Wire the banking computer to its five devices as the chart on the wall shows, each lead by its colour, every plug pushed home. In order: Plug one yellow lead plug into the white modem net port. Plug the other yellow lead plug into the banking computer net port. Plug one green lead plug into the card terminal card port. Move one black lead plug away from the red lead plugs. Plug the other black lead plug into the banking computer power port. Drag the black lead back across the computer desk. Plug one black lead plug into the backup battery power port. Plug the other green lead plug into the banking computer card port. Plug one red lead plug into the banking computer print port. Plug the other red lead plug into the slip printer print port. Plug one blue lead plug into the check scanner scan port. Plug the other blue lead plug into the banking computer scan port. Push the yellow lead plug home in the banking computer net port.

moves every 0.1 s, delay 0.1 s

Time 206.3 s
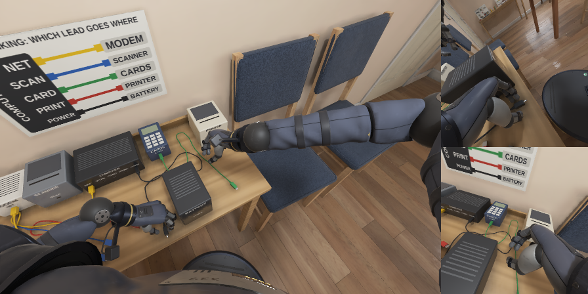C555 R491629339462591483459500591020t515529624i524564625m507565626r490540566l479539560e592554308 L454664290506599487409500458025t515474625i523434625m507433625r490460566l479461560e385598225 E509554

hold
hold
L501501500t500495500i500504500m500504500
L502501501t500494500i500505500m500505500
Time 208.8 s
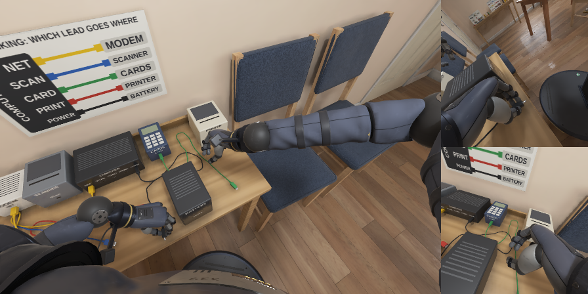C555 R491629339462591483459500591020t515529624i524564625m507565626r490540566l479539560e592554308 L455659286504599486406500467007t515463624i524441625m506441625r490459557l478458551e383596226 E509554

L503498479500514500500t503478491
L503497477500515499500i498512495m499510495
L503498476500515499500t503479492i498511496
L503498476500515500500
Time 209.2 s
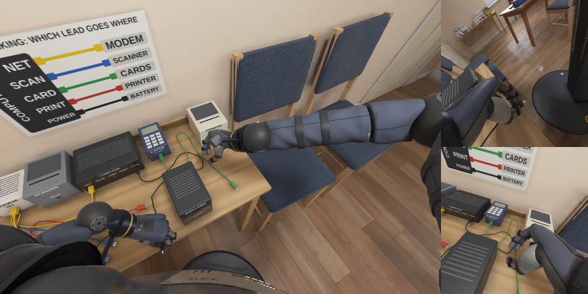C555 R491629339462591483459500591020t515529624i524564625m507565626r490540566l479539560e592554308 L457658277502599486401500488007t515464624i524441625m507441625r490457556l478458551e380593227 E509554

L503498476500515500500t503478491i498512495
L504498477500515500500
L504498480499516500500
L504498485499517500500
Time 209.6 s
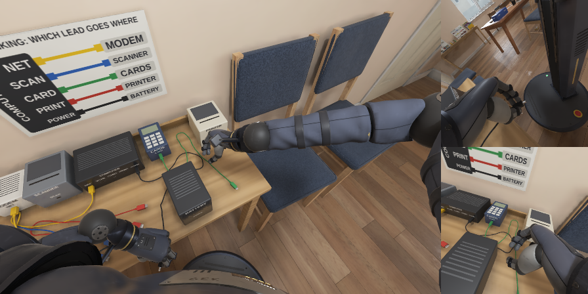C555 R491629339462591483459500591020t515529624i524564625m507565626r490540566l479539560e592554308 L458658266499599486401500511007t515464624i524442625m506441625r490457556l478458551e378590229 E509554

L504498491500519500500t503476490i497513495m499511495
L504497497500521500500
L504497501499522500500
L504497502499522500500
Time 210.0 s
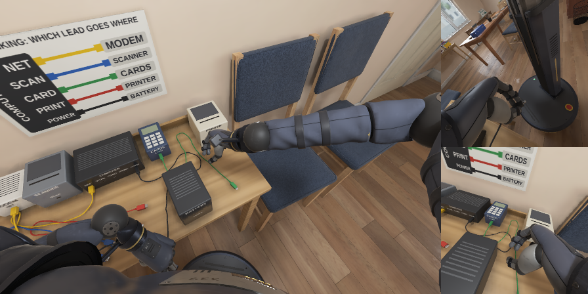C555 R491629339462591483459500591020t515529624i524564625m507565626r490540566l479539560e592554308 L460657263494599487409500541007t515464624i523441625m506441625r490457556l478458551e378594236 E509554

L504497502500523500500
L505498502500523500500
L504498503500523500500
L504497503499522500500
